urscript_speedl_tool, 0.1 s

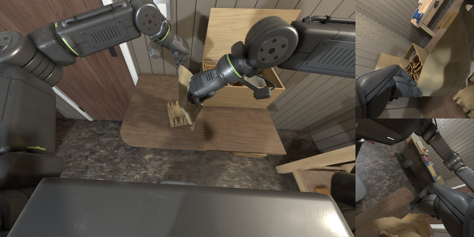R 63 282 237, -3 98 21, -98 0 -17, 0, tips 12 38 105, 21 38 104, 5 44 107, -9 36 47, -18 35 43. L 8 284 439, -5 95 31, -99 0 -15, 0, tips 14 -33 106, 15 -43 105, 5 -36 104, -8 -36 47, -18 -35 43. Base. Head 3 57. Camera 610, 0 84 54, 100 0 0

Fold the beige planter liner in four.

speedl(in_tool([0.001, -0.007, 0.002, 0.00, 0.00, 0.00]), a=5) # right
rq_move(255) # right
set_thumb([0.000, 0.000, 0.000]) # right
set_index([0.000, 0.000, 0.000]) # right
set_middle([0.000, 0.000, 0.000]) # right
set_ring([0.000, 0.000, 0.000]) # right
set_little([0.000, 0.000, 0.000]) # right
speedl(in_tool([0.000, -0.006, 0.000, -0.02, -0.01, 0.01]), a=5) # left
rq_move(255) # left
set_thumb([0.000, 0.000, 0.000]) # left
set_index([0.000, 0.000, 0.000]) # left
set_middle([0.000, 0.000, 0.000]) # left
set_ring([0.000, 0.000, 0.000]) # left
set_little([0.000, 0.000, 0.000]) # left
set_base([-0.010, -0.283, 0.01])
set_head([0.00, 0.00])
